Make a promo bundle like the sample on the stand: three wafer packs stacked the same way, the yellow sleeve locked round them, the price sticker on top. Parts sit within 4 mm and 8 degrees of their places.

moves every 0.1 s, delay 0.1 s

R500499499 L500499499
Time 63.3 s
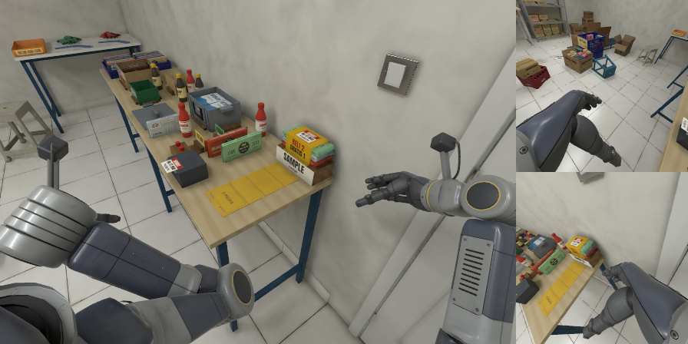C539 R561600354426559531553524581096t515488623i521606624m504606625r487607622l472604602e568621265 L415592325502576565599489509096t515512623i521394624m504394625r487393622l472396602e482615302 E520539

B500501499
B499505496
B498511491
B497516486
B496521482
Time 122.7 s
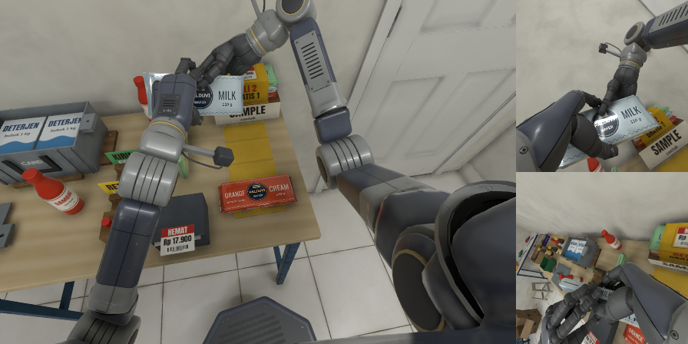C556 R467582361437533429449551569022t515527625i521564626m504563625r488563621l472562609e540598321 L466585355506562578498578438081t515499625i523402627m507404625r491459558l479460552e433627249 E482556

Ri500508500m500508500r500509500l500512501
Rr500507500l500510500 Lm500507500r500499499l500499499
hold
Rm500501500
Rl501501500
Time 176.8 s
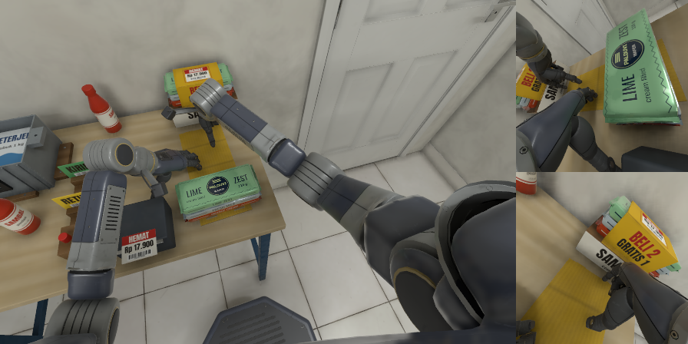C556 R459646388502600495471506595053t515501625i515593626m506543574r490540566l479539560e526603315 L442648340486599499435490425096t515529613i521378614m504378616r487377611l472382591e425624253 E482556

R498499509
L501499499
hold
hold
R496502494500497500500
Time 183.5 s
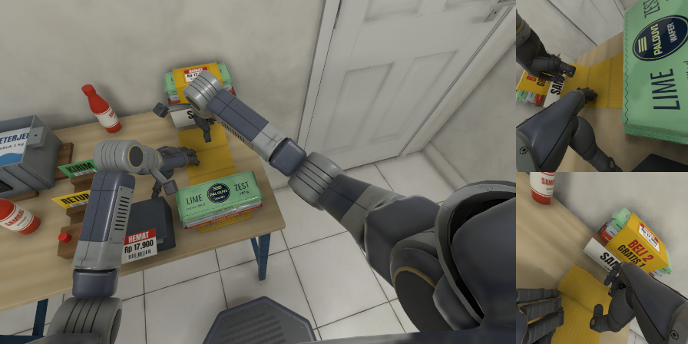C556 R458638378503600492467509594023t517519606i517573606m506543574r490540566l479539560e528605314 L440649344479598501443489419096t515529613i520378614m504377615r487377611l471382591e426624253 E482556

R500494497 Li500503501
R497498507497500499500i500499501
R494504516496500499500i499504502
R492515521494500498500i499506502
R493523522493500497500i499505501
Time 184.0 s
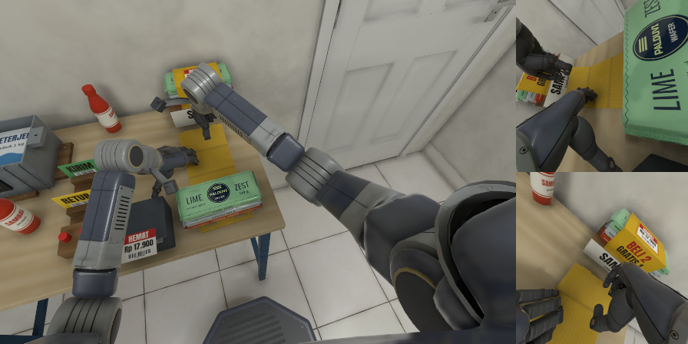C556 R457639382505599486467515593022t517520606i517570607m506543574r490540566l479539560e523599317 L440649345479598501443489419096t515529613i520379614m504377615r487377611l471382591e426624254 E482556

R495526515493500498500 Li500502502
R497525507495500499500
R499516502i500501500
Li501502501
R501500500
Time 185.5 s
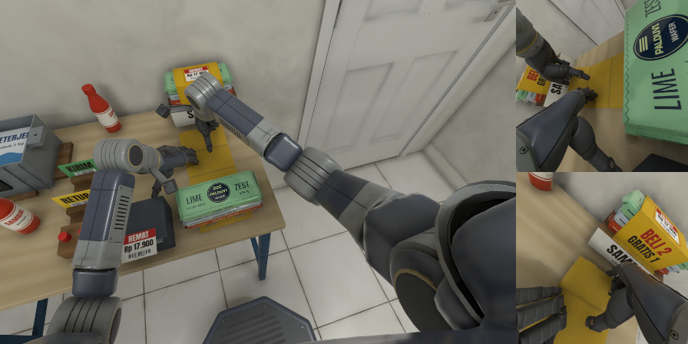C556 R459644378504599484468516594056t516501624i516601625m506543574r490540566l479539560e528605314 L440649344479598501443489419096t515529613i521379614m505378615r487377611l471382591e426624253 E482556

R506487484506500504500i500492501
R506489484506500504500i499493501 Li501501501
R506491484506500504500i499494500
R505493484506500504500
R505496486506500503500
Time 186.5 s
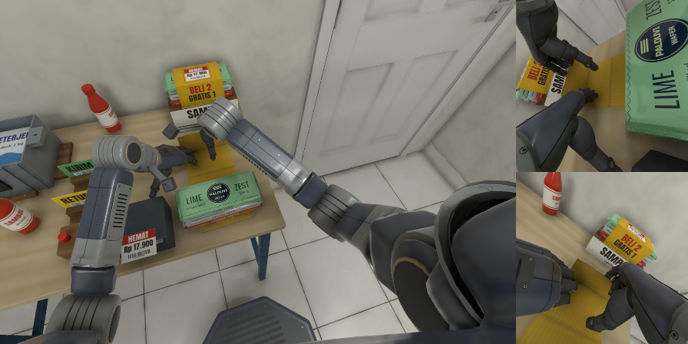C556 R463637367492600503468495595052t515501624i515592625m506543574r490540566l479539560e538617303 L439646344479598499444487419096t515529613i522379615m504382617r487377611l471382591e425623255 E482556

R505481489498498504500i499500500 L473495492495493499500
R509468483498496507500 L481497492496494499500m501496498e491496501
R512463478497496507500 L490489488496494499500
R512466477497496507500 L496479483495492498500
R510473477497496506500i501499500 L501471477493491498500
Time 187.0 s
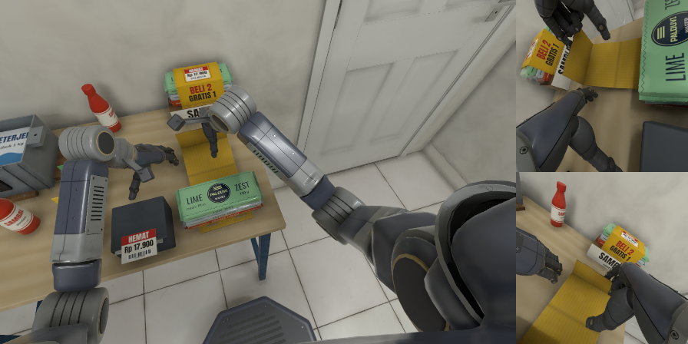C556 R466625360484599499464495593053t515500624i514593625m506543574r490540566l479539560e541618302 L428642339482598488452480414096t515529613i522378614m504378615r487377611l471382591e421621256 E482556

R509479479497497504500 L503466474492490498500
R508482479498498503500 L504464473492489497500
R508483480498498503500 L504464473493489497500
R508485481498498503500e505500499 L504467475493490498500e484487509
R508487482498498503500e505500499 L504469478494491498500e458476504
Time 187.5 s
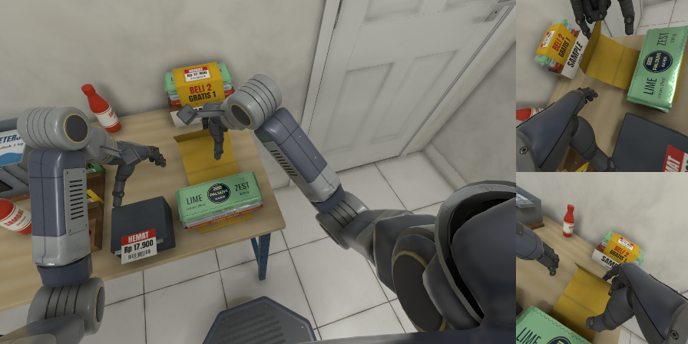C556 R470613348475597494459495591053t515500624i515594625m506543574r490540566l479539560e544619300 L429623324491596472470470409096t515529613i522378614m504377615r487377611l471382591e417617261 E482556

R508490481498498503500i500498501 L503470477493491497500e440463499
R508492478498498503500 L503469473492490497500e438453496
R509493475498498503500i500497501 L503466471492489497500e446448496
R510493474497498503500 L504464470492489497500e456448496
R511494474497498503500 L505464471492488496500e464449494
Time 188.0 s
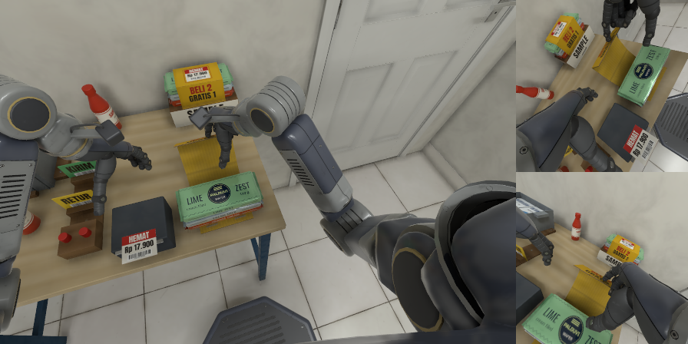C556 R474608338470595490457495590053t515501624i515594626m506543574r490540566l479539560e546621296 L431607312500592461484461409096t515529613i522378614m504377615r487377611l471382591e392599259 E482556

R512495473497497504500 L506464472491488496500e471449494
R511497473497497504500 L510473481491488496500e480456497
R510500475497497503500i500498500 L517491499491488496500e491465505
R509502479497498503500 L522507515492489497500e499473513
R508504484496498503500i500499499 L523517523494491497500e503479515
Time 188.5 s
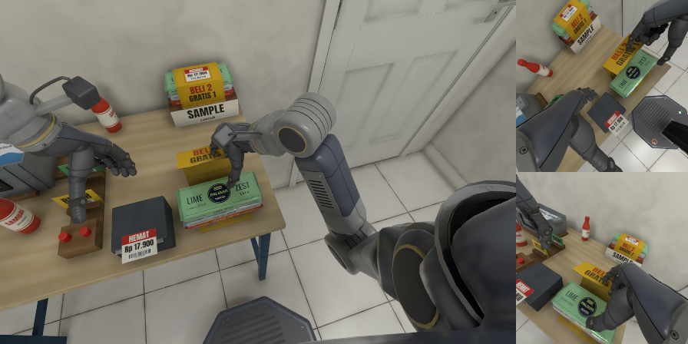C556 R480606323463592484453497588052t515501624i515592626m506543574r490540566l479539560e548626286 L437594303517583447502446416096t515529613i522378614m504377615r487377611l471382591e379572261 E482556

R507505486496498503500 L522520525495492498500e506481517
R507505486497498502500i500500499 L522521525495492498500e508482519
R507505486497498502500 L522521525496492498500e513492522
R506506487497498503500i500501500 L521520525496492498500e517504523
R506507488497498503500 L521521525496493498500e519507523
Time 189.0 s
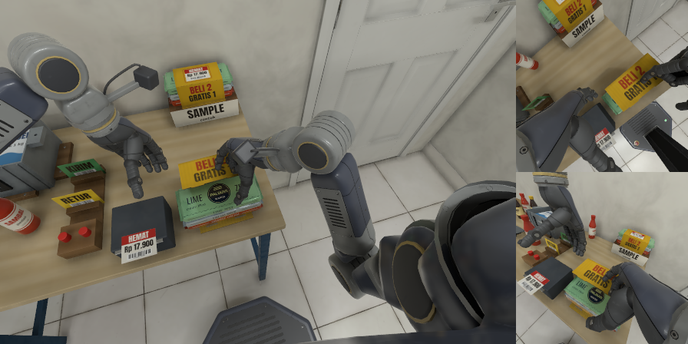C556 R483608315459588477450500587052t515500624i516592625m506543574r490540566l479539560e549630275 L449605316528577442512438423096t515529613i522378614m504377615r487377611l471382591e385566271 E482556

R506508489496498502500i500500501 L522521525496493498500e520508522
R505508490495497503500i499499501 L521521524496492498500
R505509490495497503500 L521521524496492498500
R504509491495498503500 L519519522496493499500
R503507492496498502500 L516515518497494499500
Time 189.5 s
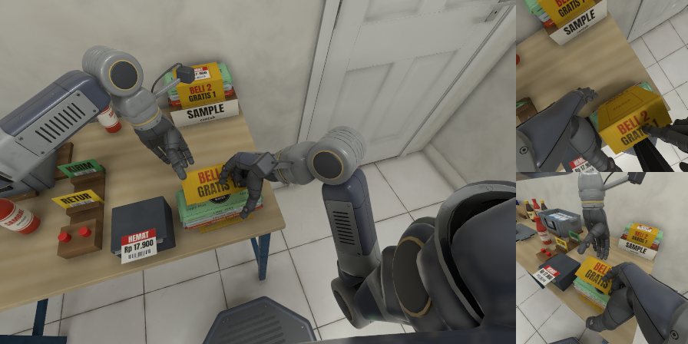C556 R486612310456584469446503584053t515501624i515593626m506543574r490540566l479539560e548631266 L460615329538571441519431430096t515529613i522378614m504377615r487377611l471382591e394570281 E482556

R503504494 L510510511498496499500
R501502497499499501500 L505504504
R500500499
Ri500501500 L500499499
hold
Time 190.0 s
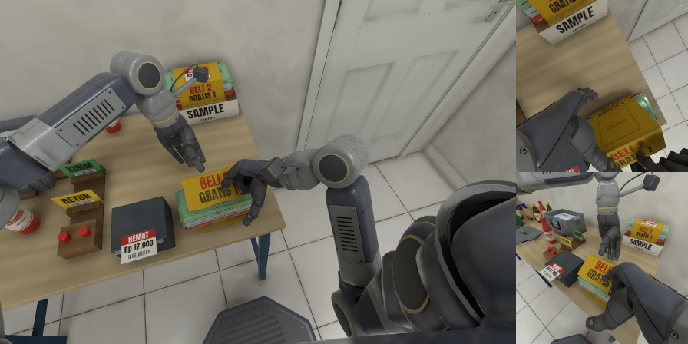C556 R487614308454582465444504583052t515501624i515592626m506543574r490540566l479539560e547632261 L465620334543568440522428434096t515529613i522378614m504377615r487377611l471382591e400572285 E482556

hold
Ri500501499 L502501496501500500500t500497502i500503503m500504503r500503502l500504503
L505504492t500490506i500512508m500513508r500511508l500511509
L506506489501500501500t500488507i500513508m500513508r500511508l500512509
L507506488501500501500i500508504m500506503r500511507l500506504
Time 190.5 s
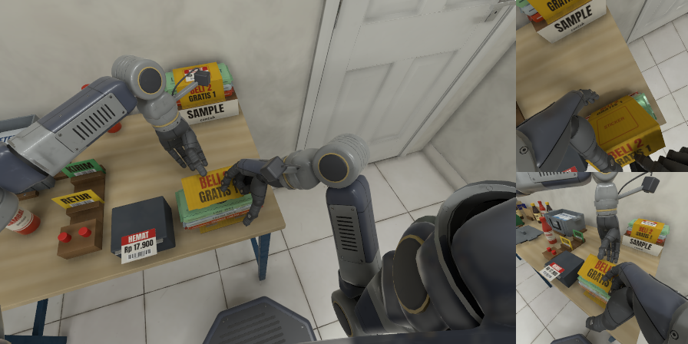C556 R487614308454582465444504583053t515501624i515593625m506543574r490540566l479539560e547632261 L466621332542569441523429433096t515520619i521388621m504388622r487386618l472394601e400573284 E482556

L507506488501501500500i500505503m500504502r500505503
L506505489501501500500t500496502r500504502l499498499e497501497
L504503492t500501500m500504502
R500499500501500499500 L503502495t500497500i499505502m500504501
R500493507504498499500 Lt500498501i500501500m499500500
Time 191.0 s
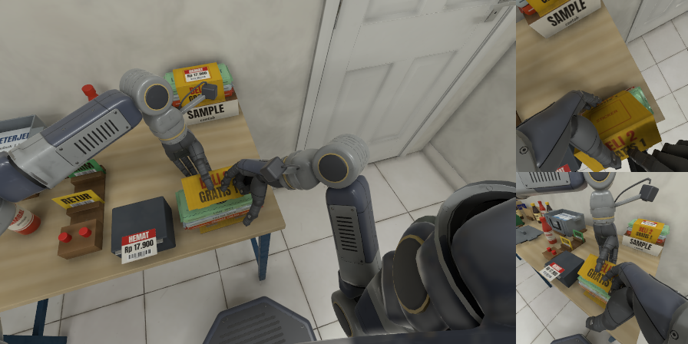C556 R487614308455582465444504583053t515501624i515594625m506543574r490540566l479539560e547632261 L469624327542570442522430432096t515515621i521394624m504394625r487392621l472395602e398575283 E482556

R500486516509496498500i499500501
R498484525512494497500 L500500499t500499501
R496485529514493497500 Li500495498
R493490532512494498500 L500500498501500500500i500494497
R492497531509495499500i501499500 Li500495498
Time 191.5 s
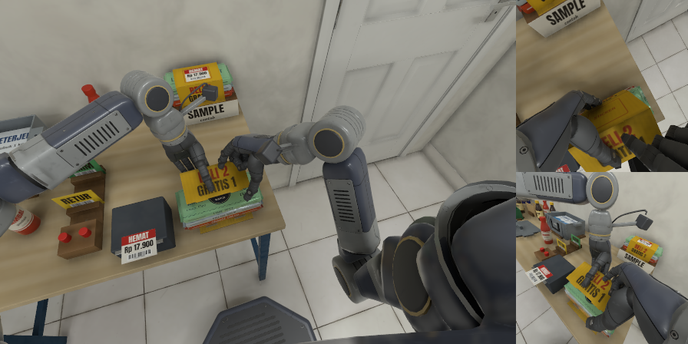C556 R485608322462590479436491576053t515501624i514594626m506543574r490540566l479539560e550628280 L469624327542570442522430432096t515514622i521396625m504393624r487392621l472395602e398575282 E482556

R493507524 Li500497499
R495516514502500500500
R500518499
R505515485 Lt500498501
R508511476 L501499499t500499500
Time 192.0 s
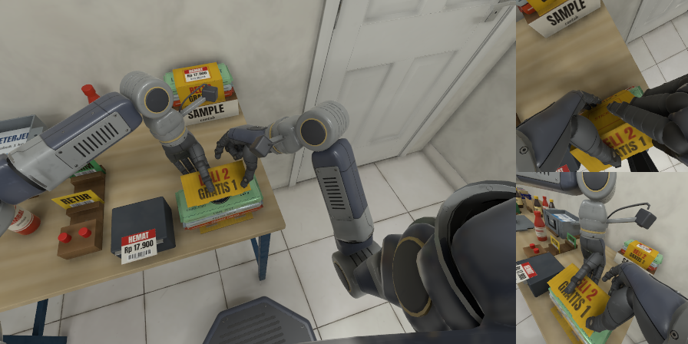C556 R483614328463591482434488574053t516500624i515593626m506543574r490540566l479539560e550629279 L469624327542570442522431432096t515513623i521393624m504392624r487392621l472395602e398575282 E482556

R508508473t499500500 L501499499501500501500t500501500
R507507477499498499500 L501501497505500502500
R506506484498497498500 L501503494510500503500
R504506489498497497500i500499500 L502504493513500504500
R503506491498496497500 L502504493514500505500
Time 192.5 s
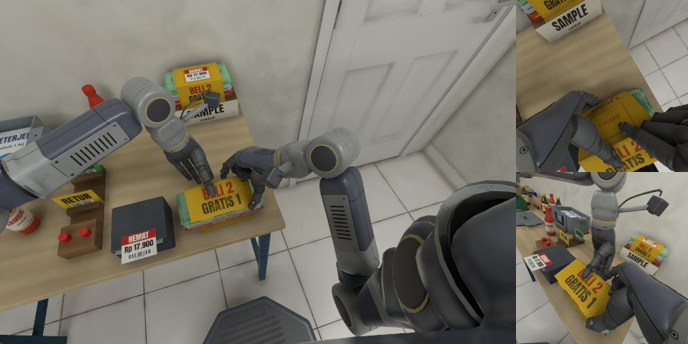C556 R487618317464591480432490573054t515500624i515594626m506543574r490540566l479539560e548631264 L469625326539577450524439425096t515515622i521393624m504392624r487393621l472395602e396575281 E482556

R503506492498496497500 L502505494514500505500t500498501
R503507493498496497500i500498500 L502505494514500505500t500497501e493499494
R503507494498496497500 L502506494514500504500t500496501e494498495
R503507495498497497500 L502506494514500504500t500495501
R502508495498497497500i500497500 L501506495514500505500t500494501
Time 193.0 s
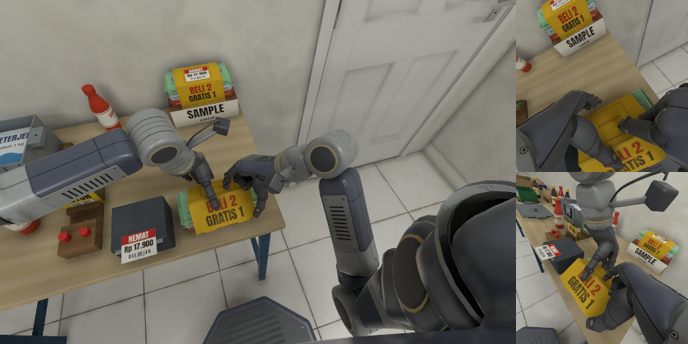C556 R489622314472592474427497568054t515500624i515595625m506543574r490540566l479539560e548631263 L470629324531592475529465411096t515516621i521393624m504392624r487393621l472395602e392575277 E482556

R502508495498496497500 L501506495514500505500t499494502
R502508496498496497500 L502507496514500504500
R502508497498497497500 L502507496514500504500
R501508498499497497500 L501506496512500504500e502503500
R501507498499497498500 L501504497510500504500
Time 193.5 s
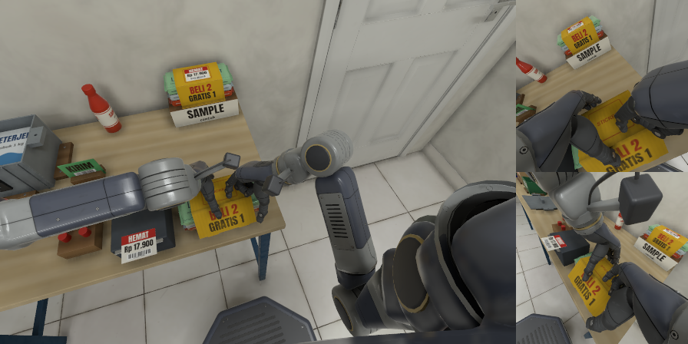C556 R490627312479593469423503563053t515500624i515592625m506543574r490540566l479539560e548631263 L471633323523597499531491405096t515512623i521393624m504392624r487393621l472395602e392577276 E482556

Ri500500501 L501502498506500502500
hold
Lt501499500
Lt501500500
Ri501500500
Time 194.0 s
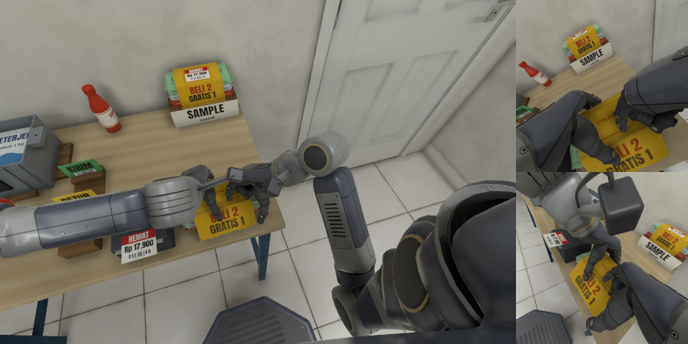C556 R490628312480593468422504562053t515500624i515593626m506543574r490540566l479539560e548632263 L471634322521598504531497405096t515512623i521393624m504392624r487393621l472395602e392578276 E482556

Lt501500500
L500500500t501500500
hold
hold
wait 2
Lt500501500
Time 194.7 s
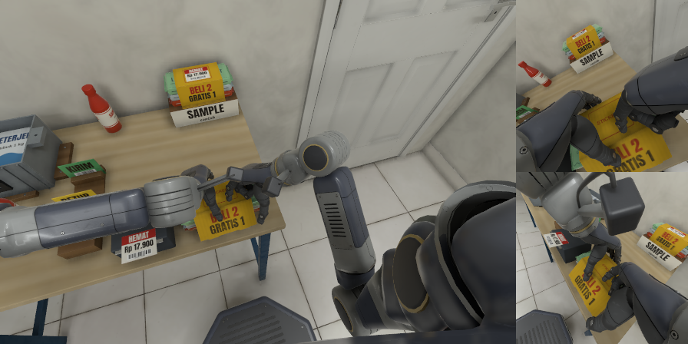C556 R490628312480593468422504562053t515500624i516593626m506543574r490540566l479539560e548632263 L471634323521598504531497405096t515513622i521393624m504392624r487393621l472395602e392578276 E482556

L501500499501500501500t500503499i500497498m500497499r500496498l500496497
L501501497502500501500t500508496i500493496m500494497r500494496l501496497
L502504496504500501500t500506496i500492496
Ri499501499 L502507495507500502500t500503498l499495496
L502507495509500503500t501500500l499496497
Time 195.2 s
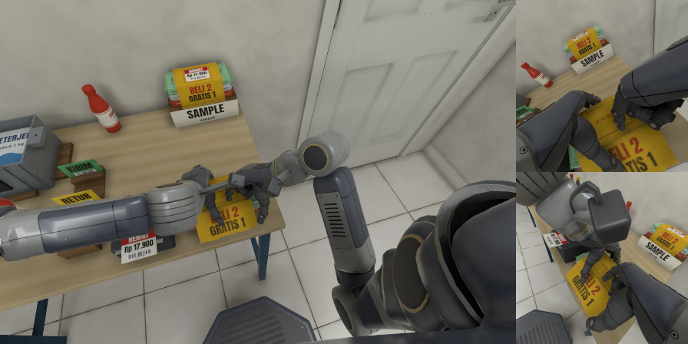C556 R490628312480593468422504562053t515500624i515593626m506543574r490540566l479539560e548631263 L471635322519598510531503405096t516520619i521389622m503387622r487387617l473393600e393580276 E482556

L502507496509500503500t497499500l499497498
L502506497508500503500t499499500e505505503
Lt501499500l499496497
Li500495497l499498498
L500500499i501495496
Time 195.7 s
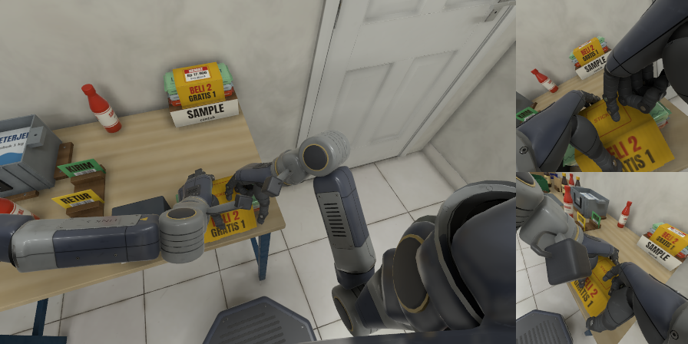C556 R490627312480593468422504562053t515500624i515594625m506543574r490540566l479539560e548631263 L472638321515597520531515406096t515519619i521389622m503386622r487387617l472390599e395582276 E482556

Li501494495l499498498
Lt500501500i500505503m501505503r500506504l500506504
L500500500501500500500t499501500r500510504
L500500500503500501500i500502501m500506503r500504503
L500500500504500501500m500506502r500503501l499500500
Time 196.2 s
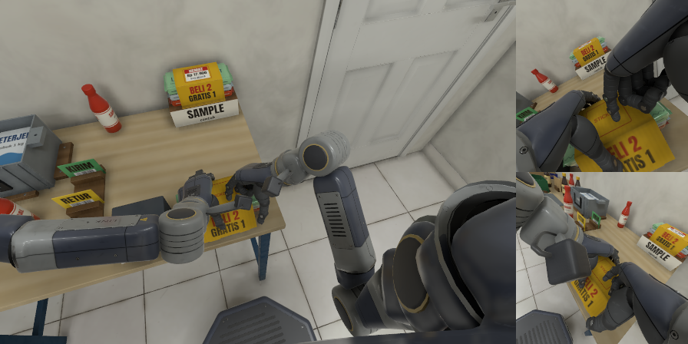C556 R490627312480593468422504562053t515500624i515594625m506543574r490540566l479539560e548631263 L471638321515596522531516406096t516520619i521391623m504392625r487394621l472396603e395583276 E482556

L500500500503500501500t499496502i500501501m500501500r500503500l499500500
L499499501503500501500t500491503i500506502m500500499l500501500
L499499501503500501500l500501501
L499499501503500501500t500492502i500505502m500502501r500502500l500502501
L499500501503500501500
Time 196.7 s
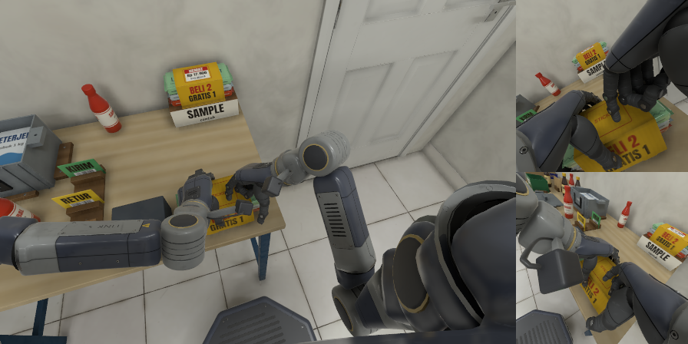C556 R490627312480593468422504562053t515500624i515594625m506543574r490540566l479539560e548632263 L471637322514596526530521407096t516513621i521395624m504394624r488397621l472398604e395583276 E482556

L499500501l500499499
L499500501502499501500t499497501i500503501m500502500l500496498
L499500502502499501500t499496501i500504501l500495497
R500500499 L500501501502500500500t499494502m500502500r500501500
Lt499491503i499504501m500503500r500503500l500501501
